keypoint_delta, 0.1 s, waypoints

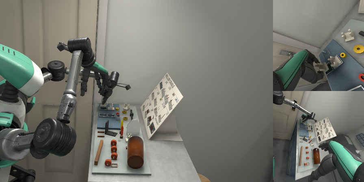R -136 413 1063, 0 100 -1, 50 1 87, 96, tips 15 -12 123, 21 106 124, 4 106 125, -13 107 122, -28 104 102. L -133 707 1636, -31 95 -4, 11 0 -99, 15, tips 15 -25 124, 15 -65 125, 7 -45 63, -11 -42 56, -22 -42 51. Base. Camera 1648, 4 35 93, 99 -10 0

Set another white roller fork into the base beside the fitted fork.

R500500500501501501502500500 L500507499500501514503501487t501488497i502511497m500500500r500500500l501501501
